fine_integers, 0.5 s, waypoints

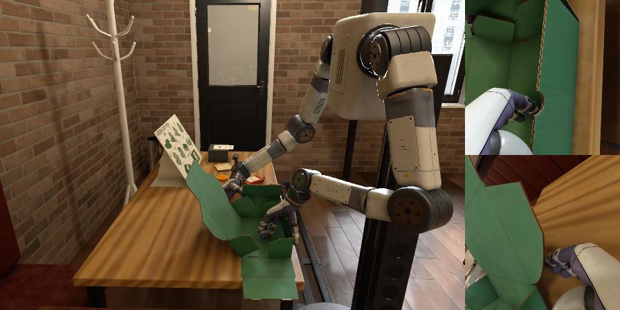R 438 -100 864, -36 92 -15, 92 32 -21, 96, tips 15 -13 123, 21 106 124, 4 106 126, -13 107 122, -28 104 102. L 276 83 829, 2 35 -94, -69 68 24, 96, tips 16 7 123, 19 -104 125, 4 -107 125, -12 -106 122, -29 -104 102. Base. Camera 416 941 1413, 2 -94 -33, -100 -2 0
43826,-10036,86380,-11526,-13532,-7261,9600,1471,-1253,12276,2149,10578,12406,354,10593,12561,-1297,10668,12187,-2809,10445,10217,27622,8270,82942,-10891,27410,4802,9600,1584,726,12344,1918,-10433,12458,442,-10695,12505,-1208,-10642,12180,-2851,-10442,10220,0,0,0

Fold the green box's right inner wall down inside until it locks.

44226,-10027,86180,-11640,-13526,-7378,9600,1647,-1179,12271,2141,10617,12460,360,10610,12559,-1291,10665,12190,-2783,10447,10217,27599,8411,81909,-11019,27522,5548,9600,1569,639,12356,3073,-11580,11943,407,-10680,12534,-1258,-10561,12185,-2839,-10464,10243,1,27,-2
